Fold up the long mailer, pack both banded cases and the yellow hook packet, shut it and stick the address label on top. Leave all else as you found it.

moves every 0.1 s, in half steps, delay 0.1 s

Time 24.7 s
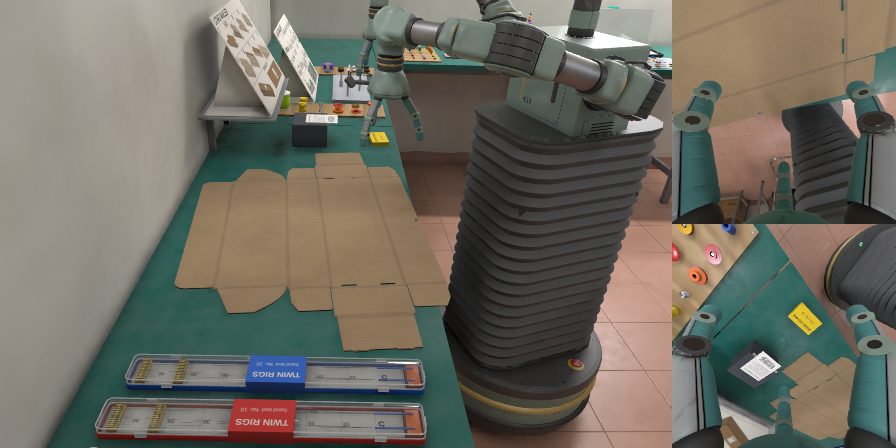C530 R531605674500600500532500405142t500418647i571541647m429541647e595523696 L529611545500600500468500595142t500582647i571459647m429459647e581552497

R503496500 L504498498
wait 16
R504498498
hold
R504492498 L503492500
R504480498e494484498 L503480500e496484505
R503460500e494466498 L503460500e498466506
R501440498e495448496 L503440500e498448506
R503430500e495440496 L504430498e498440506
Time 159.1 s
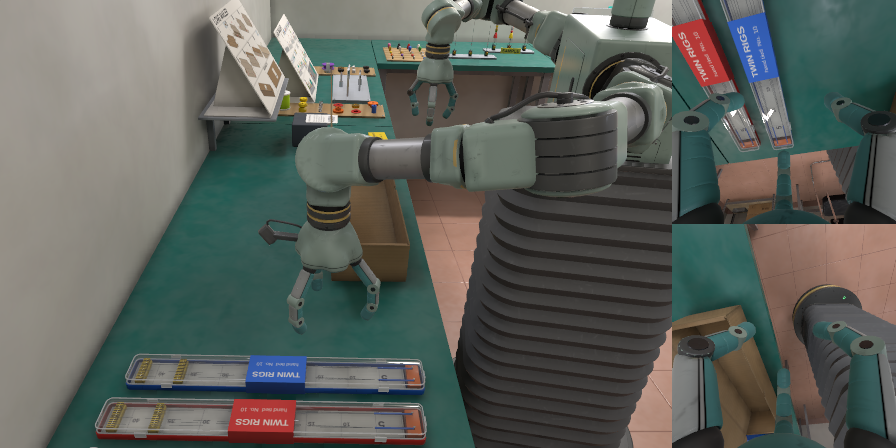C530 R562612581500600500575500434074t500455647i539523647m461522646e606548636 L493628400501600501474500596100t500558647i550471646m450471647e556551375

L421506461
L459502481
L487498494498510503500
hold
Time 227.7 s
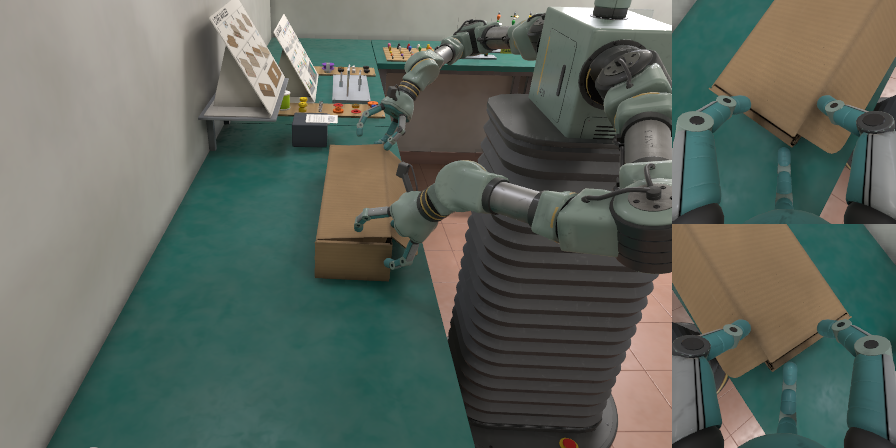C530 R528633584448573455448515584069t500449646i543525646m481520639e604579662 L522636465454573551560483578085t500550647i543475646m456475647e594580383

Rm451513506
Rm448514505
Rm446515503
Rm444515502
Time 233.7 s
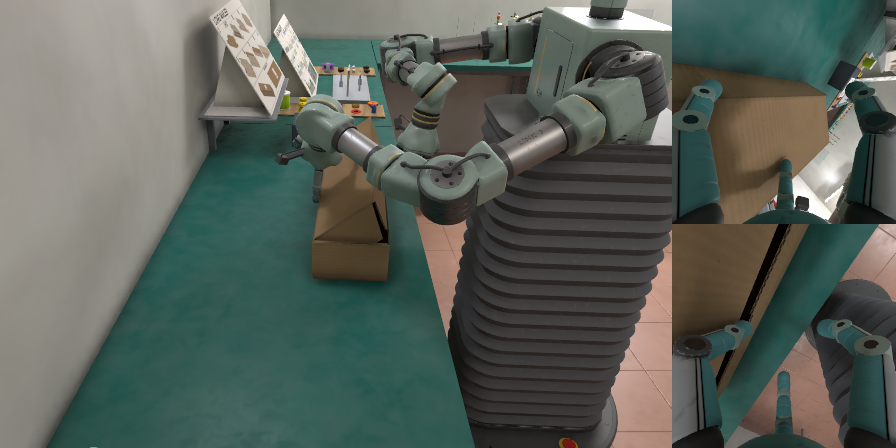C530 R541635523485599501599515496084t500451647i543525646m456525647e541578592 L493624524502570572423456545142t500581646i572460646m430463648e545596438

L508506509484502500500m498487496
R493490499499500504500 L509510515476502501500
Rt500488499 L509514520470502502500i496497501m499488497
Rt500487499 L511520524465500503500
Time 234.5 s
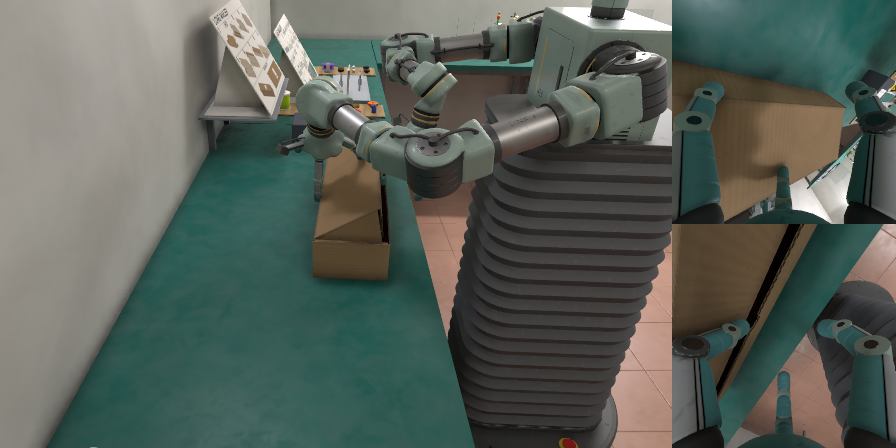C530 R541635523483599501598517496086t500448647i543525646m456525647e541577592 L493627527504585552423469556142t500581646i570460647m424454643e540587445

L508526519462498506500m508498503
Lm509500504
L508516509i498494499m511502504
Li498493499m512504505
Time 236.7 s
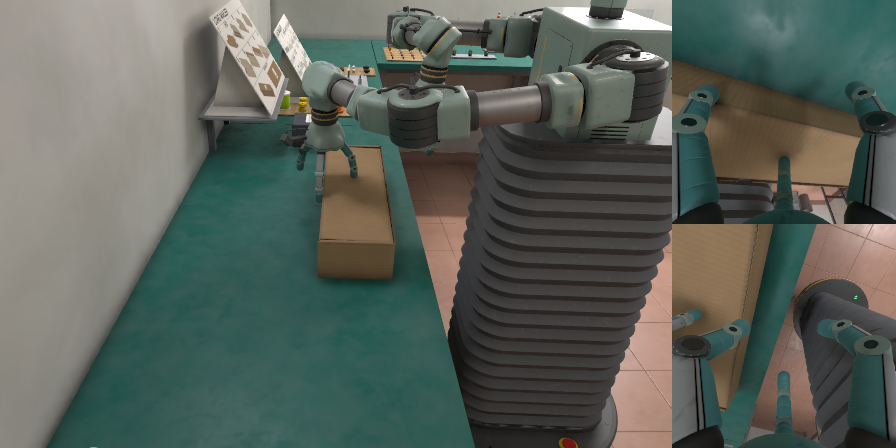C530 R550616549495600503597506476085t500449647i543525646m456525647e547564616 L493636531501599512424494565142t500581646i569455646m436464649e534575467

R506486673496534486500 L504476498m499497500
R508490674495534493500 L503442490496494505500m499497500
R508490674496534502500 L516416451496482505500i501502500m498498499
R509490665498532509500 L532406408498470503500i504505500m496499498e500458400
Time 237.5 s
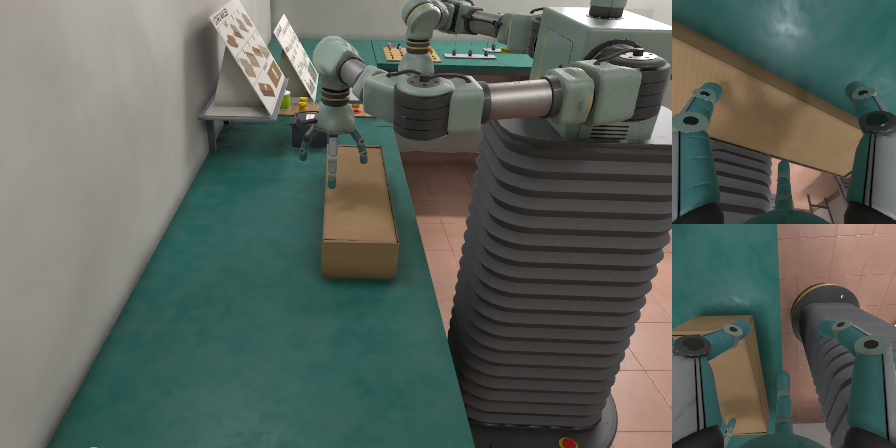C530 R552613596501600499585498447085t500450647i543525646m456525647e586562656 L499621516499600507413496550142t500581646i570459646m431460647e535567450

L582444338495442496500
R502498501 L596456344497438495500
L612474349497432495500
L621488353495428496500
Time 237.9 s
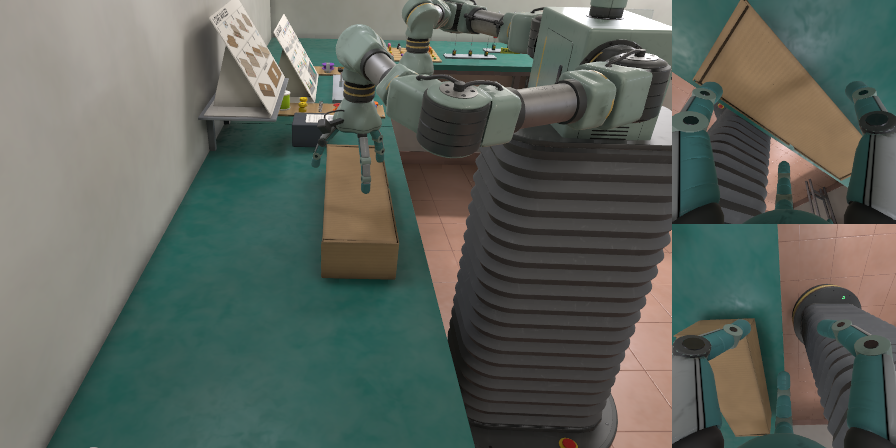C530 R552613597501600499584499446085t500450647i543525646m456525647e588562657 L510612492498600505403497523142t500581646i570459646m430460647e543563426

L629500357495426496500e600526367
L632506359495426496500
L633508361497424495500
L627508368495428493500
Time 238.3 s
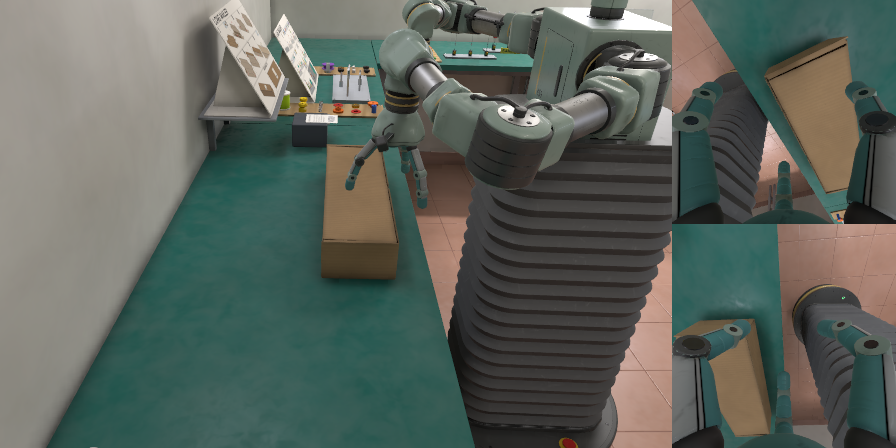C530 R552613597500600500584499446085t500450647i543525646m456525647e588562657 L528611470498600503401498486142t500581646i570459646m430460647e557565405

L595506402497446495500
L559502442
L527500475498486499500
hold
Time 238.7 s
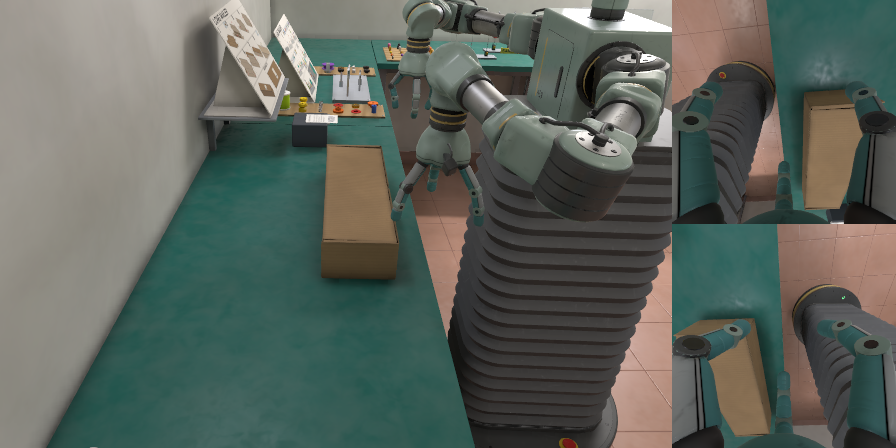C530 R552612597500600500584500446085t500450647i543525646m456525647e588562657 L545612453499600501410500456142t500581646i570459646m430460647e574567391

hold
hold
R475514541505486522500t500504500i496498500m504498500 L503498500t500495500i496503500m503502500
R448530581509470543500t500512494i489494493m510494494 Lt500487500i490507500m510506500
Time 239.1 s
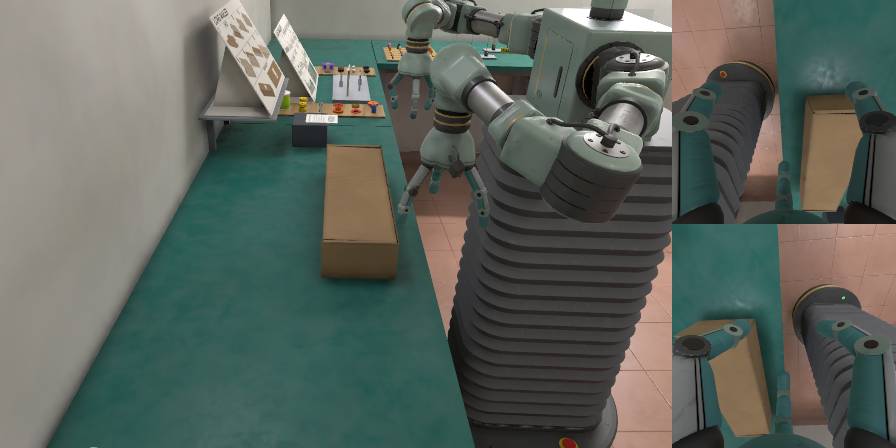C530 R552613597501600500584499446085t500450647i543525646m456525647e587562657 L545612453500600500411500454142t500581646i570459646m430460647e575567390

R424546621513458561500t500512493m510494493 Li490506500m510506500
R416552638515452571500t500511490i489494488m511494489 Lt500491500i490506500m509505500
R411554644516450574500t500512490i490494491m511494490 Lt500494500i490506500m509505500
R413554643516450574500t500510493i491495494m510494493 Lt500495500i490506500m509505500
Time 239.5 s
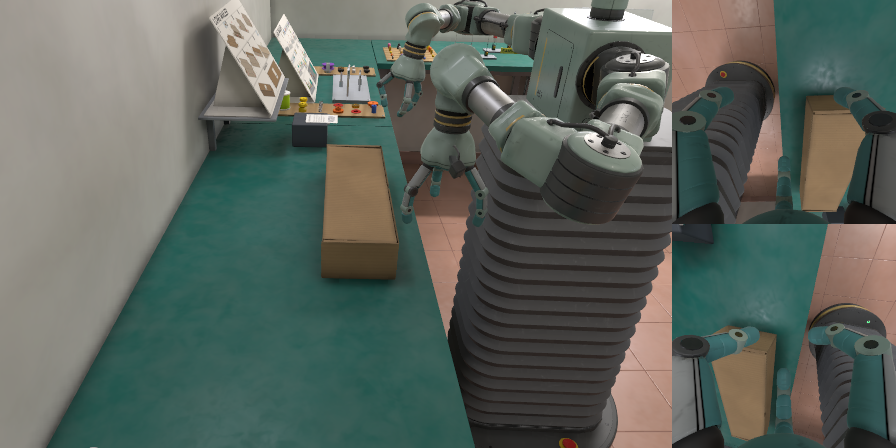C530 R541618611476597502589523461058t500463640i532518639m467519640e602564663 L545612452500600500411500454120t500568647i559466647m441466647e575567390

R415552637515452571500i497498498m503498497 Lt500495500i490506500m509505500
R419550632517454569500i497498499m503498499 Lt500494500i490506500m509505500
R422546627516454566500t500501501 Lt500493500i490506500m509505500
R426546623516456564500t500497503i492495496m509495496 Lt500492500i490506498m510505500
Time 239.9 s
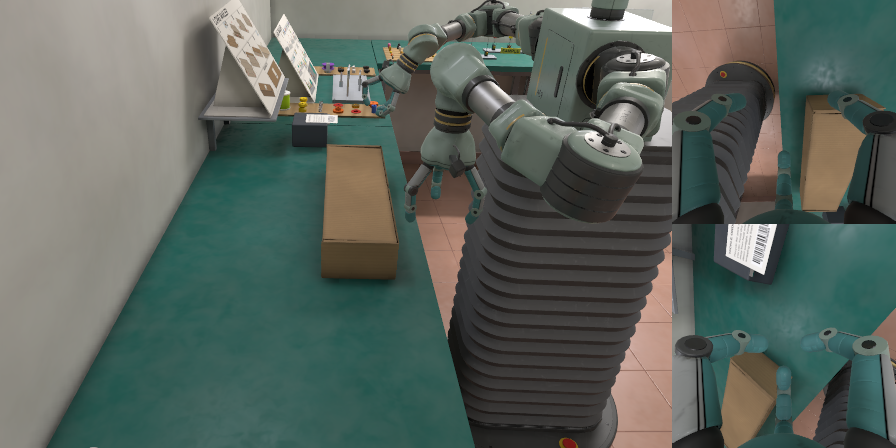C530 R526626631443582498581557486040t500473633i524514633m475514633e620565667 L545612453500600500411500454099t500561647i547473647m451472647e575567390

R432544615512458558500t500494503i499499500m501499500 Lt500491500i490506494m510505498
R452532587510470546500t500502499 Lt500491500i490506490m510506494
Lt500492500i489506488m510506489
Lt500489495i490505492m510506488
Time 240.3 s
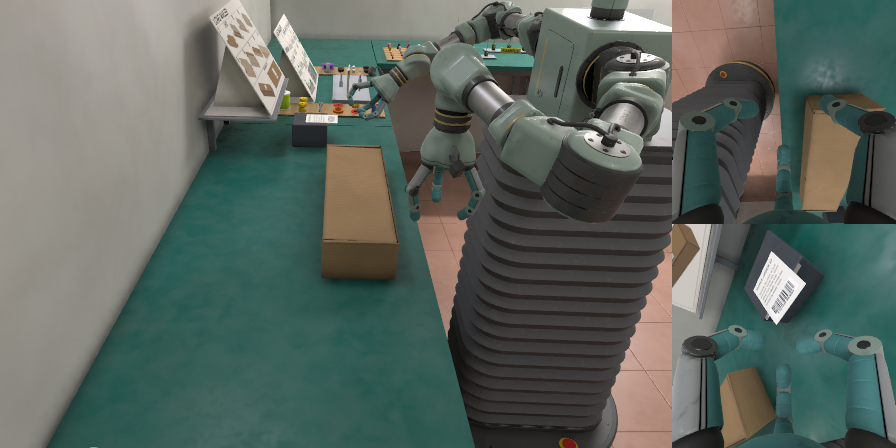C530 R515633648423562487562578507037t500469635i521512632m479512632e624566667 L545612453500600500411500454072t500551647i534481641m463478645e575567390

Rt500502499 Lt500488491i491505495m509506491
Lt500488489i493504499m509506496
Lt500488490i495503499m507504498
Lt500491494
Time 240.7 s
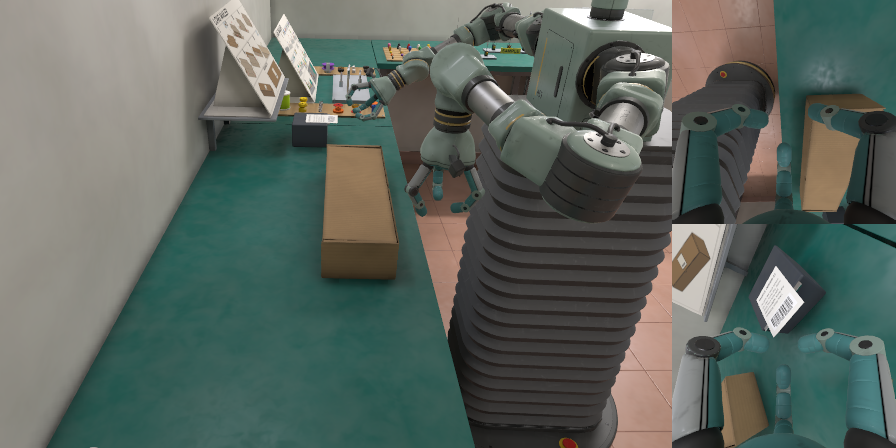C530 R513634651419557486556582509035t500474633i522513632m477512633e623567667 L545612453500600500411500454045t500536639i522487633m475486633e575567390

Lt500493497
R500498500 L501498498t500495499
L502498497t500498501
Lt500504501i494503497m506503497
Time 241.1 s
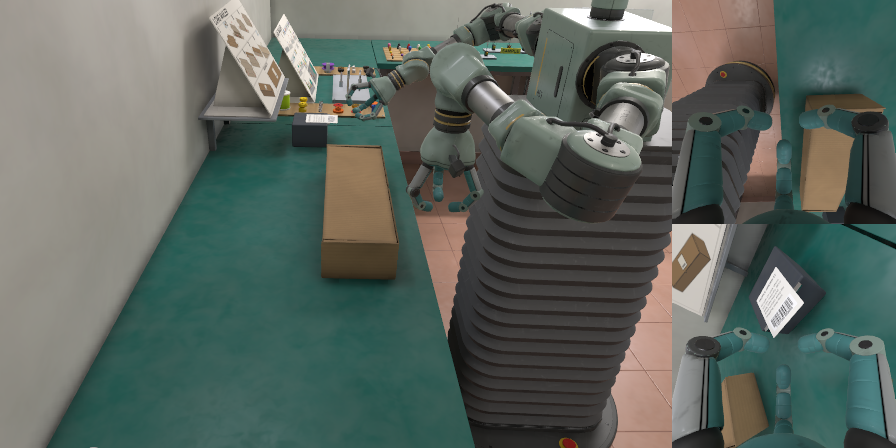C530 R513634651419557486556582509035t500474633i522513632m477512633e623567667 L545612453500600500411500454033t500526632i520488633m479488632e575567390

Lt500498500i500500501m501500500
Li501500501
L501498498
hold
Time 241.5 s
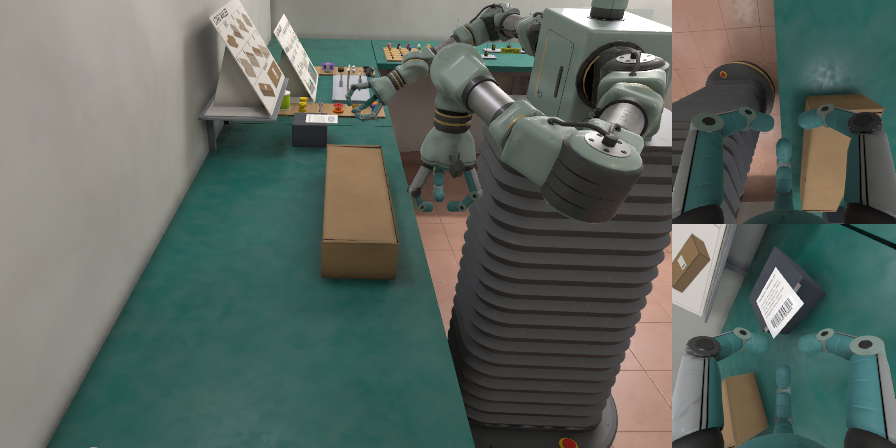C530 R513634651419557486556582509035t500474633i522513632m477512633e623567667 L545612452500600500411500454029t500525633i518489632m481489632e575567390

hold
R483522502
R465546505501500498500
R447554506
R435542505
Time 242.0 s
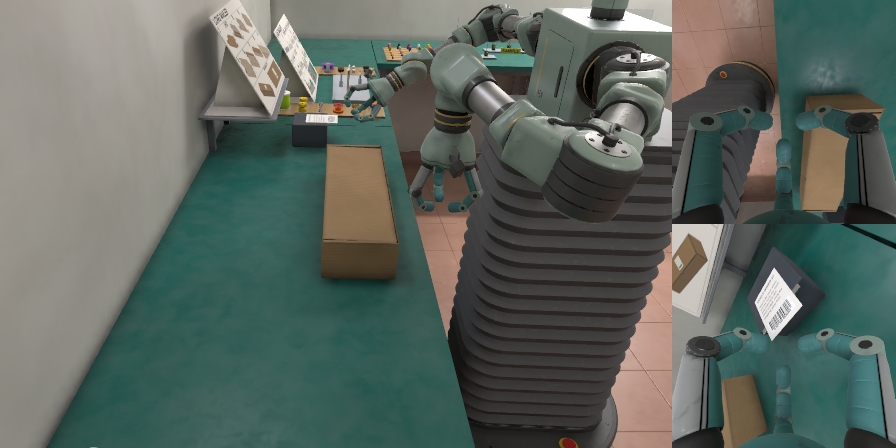C530 R511636652419557486556582509035t500474633i522513632m477512633e621569666 L545612452500600500411500454030t500523633i520489633m481488632e575567390

R435520502
R440506501e432502487
R457498499e447496489
hold
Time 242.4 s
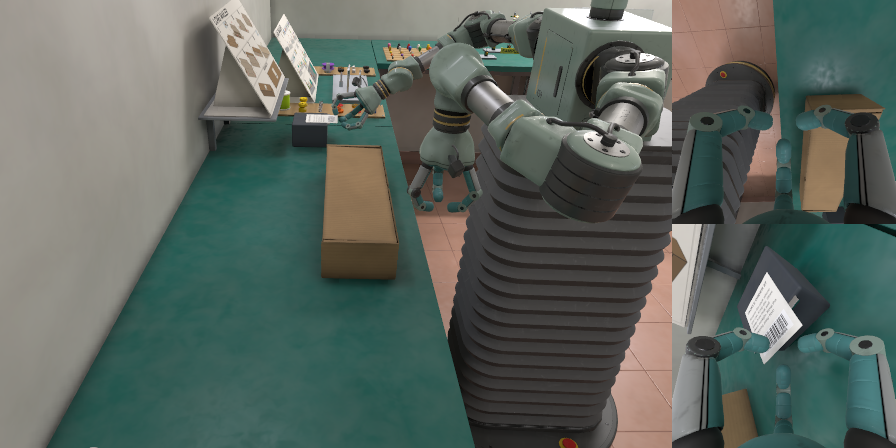C530 R502642652419558486557582509035t500474633i522513632m477512633e610572664 L545612453500600500411500454030t500523633i520489633m481488632e575567390

hold
hold
hold
hold
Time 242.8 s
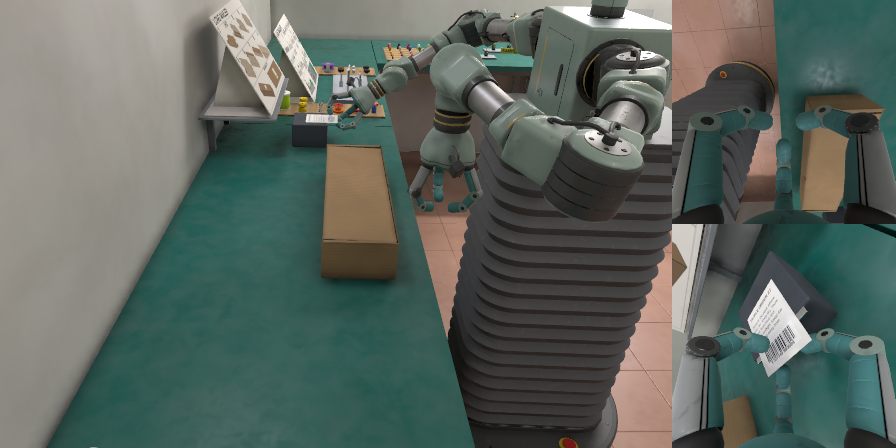C530 R498642653419558487557582510035t500474633i522513632m477512633e606571664 L545612452500600500411500454030t500523633i520489633m481488632e576567390

Rt500504500i496498500m504498500
Rt500505500m505498500
Rt500505500i496498500
Rt500504500i496498500m505498500
Rt500503500i496498500m504497500
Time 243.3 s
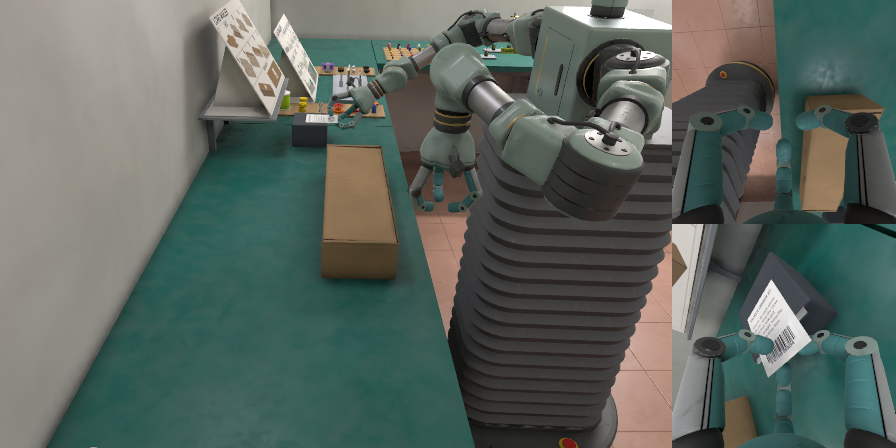C530 R498642653419558487557582510026t500479633i519511633m482511633e606571664 L545612452500600500411500454030t500523633i520489633m481488632e576567390

Rt500503500i496498500m504497500
Rt500504500i496497500m504497500
Rt500504500i496497500m505498500
Rt500505500i496497500m505498500
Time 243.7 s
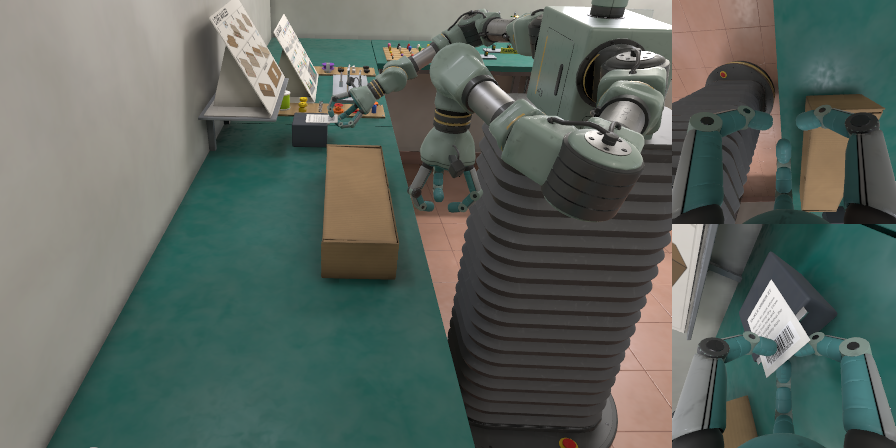C530 R498642653419558487557582510016t500483633i514508633m486507633e606571664 L545612452500600500411500454030t500523633i520489633m481488632e576567390

Rt500505500i495498500m505498500
Rt500505500i495498500m505497500
Rt500500499i495498500m505497500
Ri495497499m505496499
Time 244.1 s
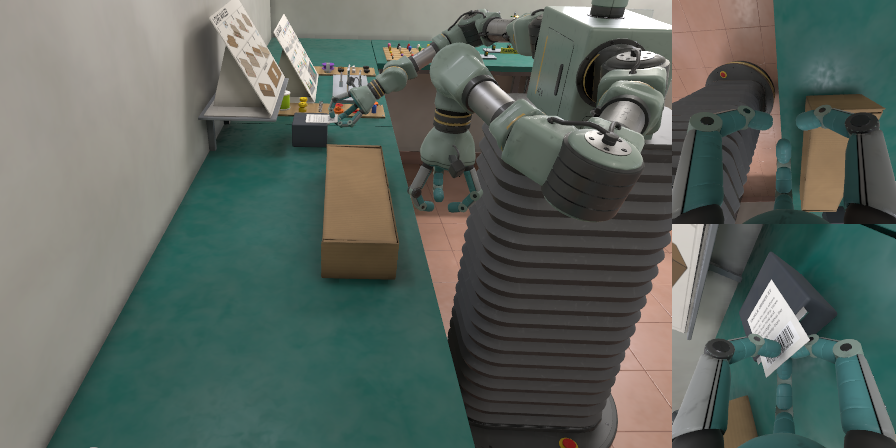C530 R498642653419558487557582510007t500488634i509506633m491506634e607571664 L545612452500600500411500454030t500523633i520489633m481488632e576567390

Ri495496499m505497499
Rt500504498i497498497m504498497
Rt500506498i496498496m505498496
hold
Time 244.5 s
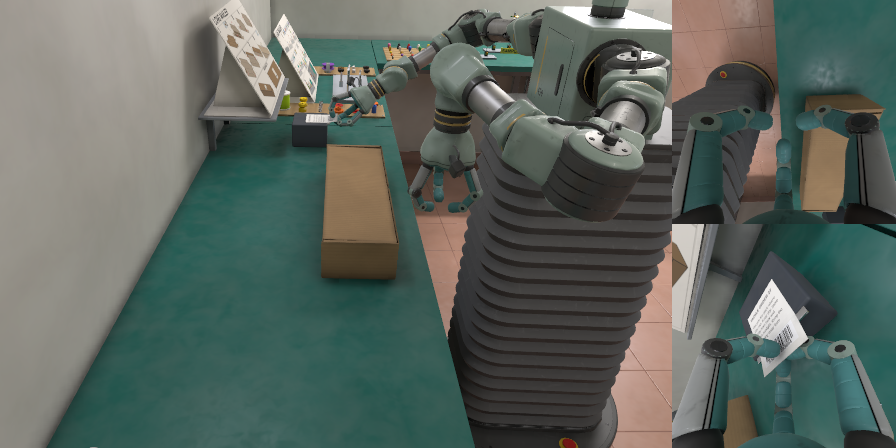C530 R498642652419558487557582510003t500487633i506504633m493503633e607571664 L545612452500600500411500454030t500523633i520489633m481488632e576567390

hold
hold
hold
R507496501
R511492499
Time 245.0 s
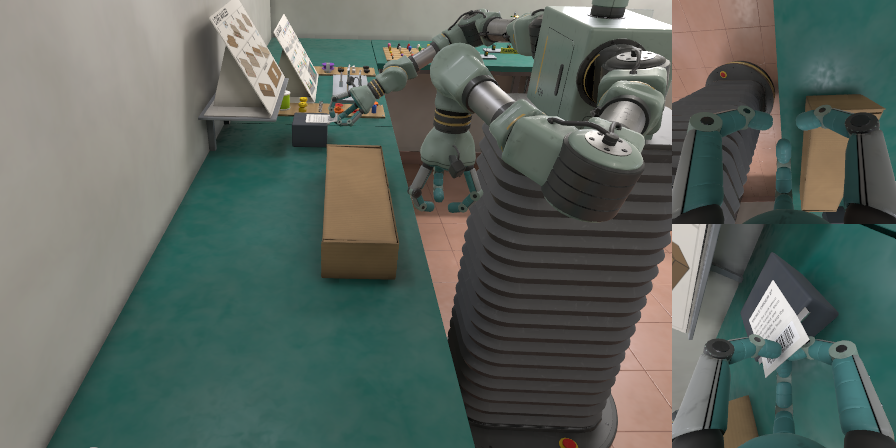C530 R498641652419557487557582510002t500488633i506505633m494504633e606571664 L545612452500600500411500454030t500523633i520489633m481488632e576567390

R518486499
R527480498
R542468498t500505497i496497497m505497496
R552454495t500505497i495496496m506497496
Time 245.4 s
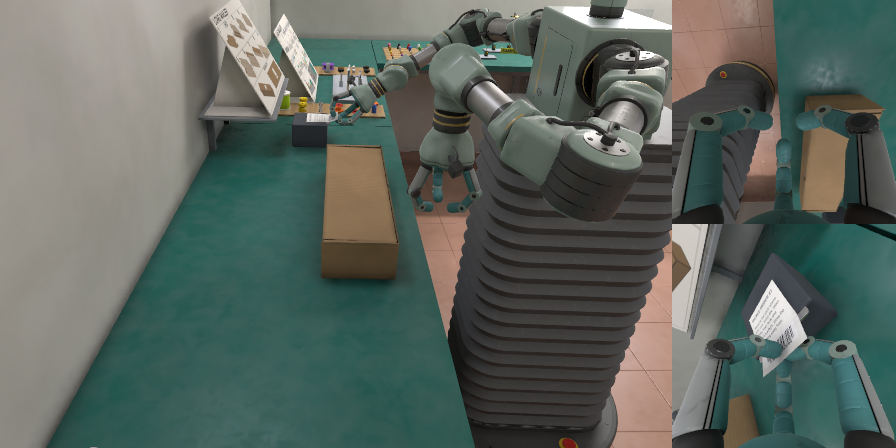C530 R499640653419558487557582510001t500489633i506504632m494503633e609571664 L545612452500600500411500454030t500523633i520489633m481488632e576567390

R562440496t500505497i494496496m507497495
R572428496m507496495
R578416495t500506496i493496495m508496494
R580414489i492495494m509495493 L500500500
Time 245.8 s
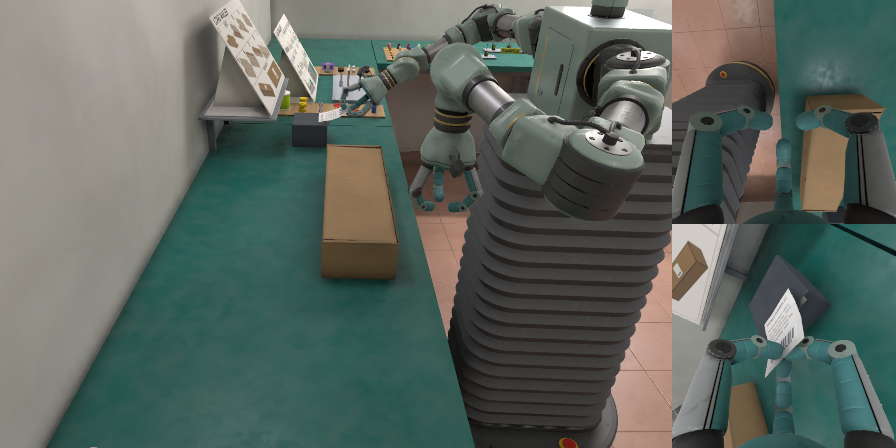C530 R508633653419558487557582509000t500490632i506503632m494503632e618567666 L545612452500600500411500454030t500523633i520489633m481488632e576567390

R558432462500500497500t500507496i491495494 L491502508500504500500
R533456432501500496500t500507495i490495493m510495492 L481504518499508502500
R509474405501502493500t500508495m511494492 L470506528499510502500
R495484381502504491500i489494492m512494491 L460508535499512502500
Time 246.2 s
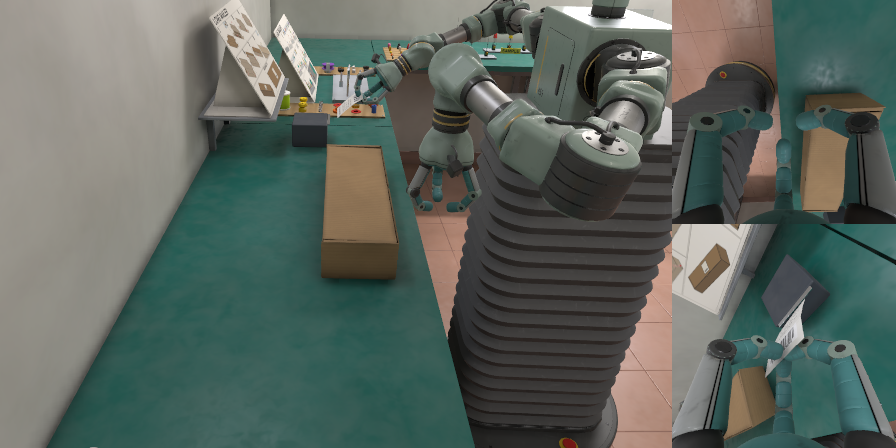C530 R518622649420559487558581510000t500491632i506503632m494503632e630562667 L544612453500600500411500455030t500523633i520489633m481488632e574567391

R490484354500504490500t500509494i489493491m512493490 L451510543500516503500
R489482333501506488500i488493490m513493489 L445512551499518504500
R489480320501506488500t500510493 L441512555499520504500
R488480315501506483500e350520473 L440514557499520504500
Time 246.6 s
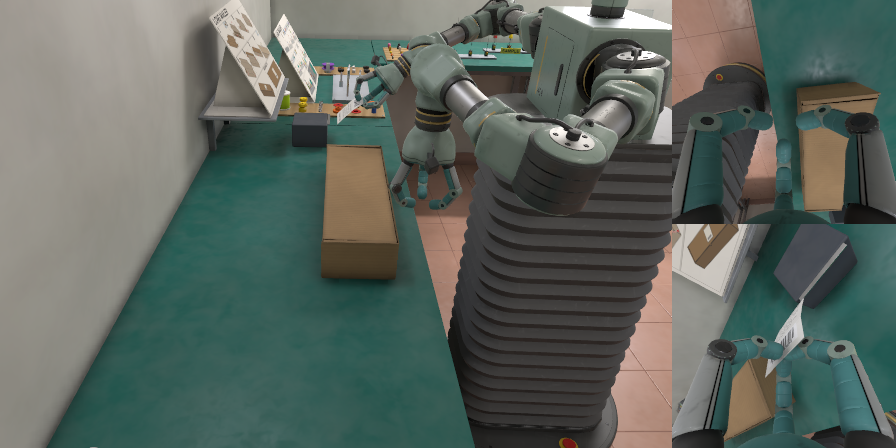C530 R517621629423563488562578509000t500491632i506503632m494503632e623564667 L537614459499600500408499462030t500523633i520489633m481488632e567568397

R488480315499506479500e327516455 L438514556499522504500
R490480313498506473500e308500437 L438514556501522506500
R490480313501506473500 L438514556499522507500
R491482312504508475500 L440514557499520507500
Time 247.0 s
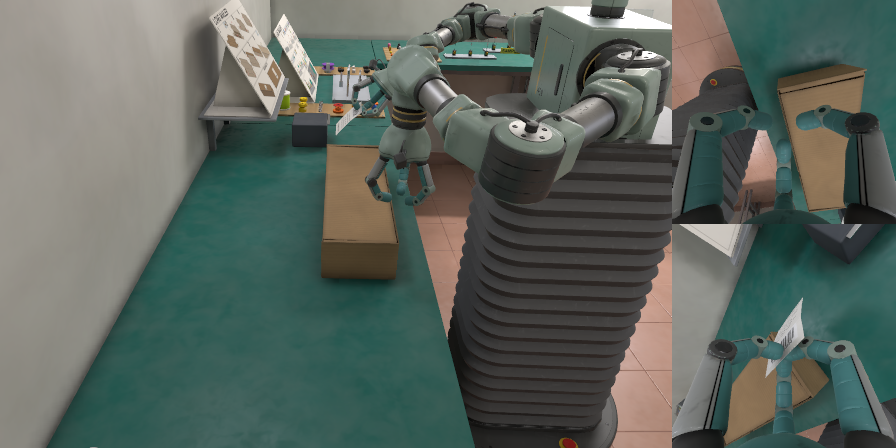C530 R515618602429570490570571507000t500491632i505503632m494503632e599567662 L528616468497600499404497472030t500523633i520489633m481488632e558568405

R491482312506508482500 L440514557499520504500
R491484312e307456345 L440512557499520504500
R494486311502506497500e328430328 L438514556499522504500
R492484313503506500500e347418310 L440512557499522504500
